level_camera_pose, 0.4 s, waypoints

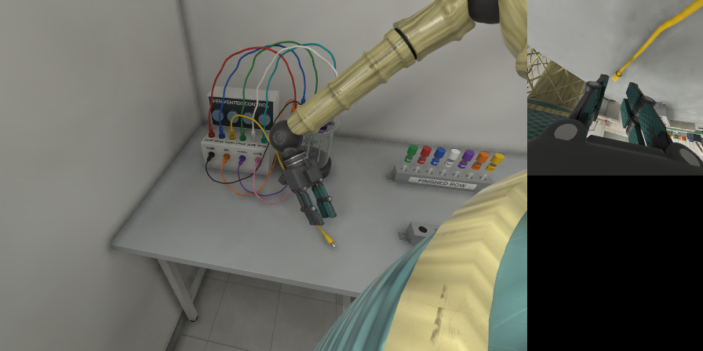R 148 533 450, 41 70 -59, 82 0 57, 32. Base. Camera 602, -1 66 75, 100 1 0
R537633362541570441582500557032 B500500500

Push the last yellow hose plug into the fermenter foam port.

R543640354540562433586500551032
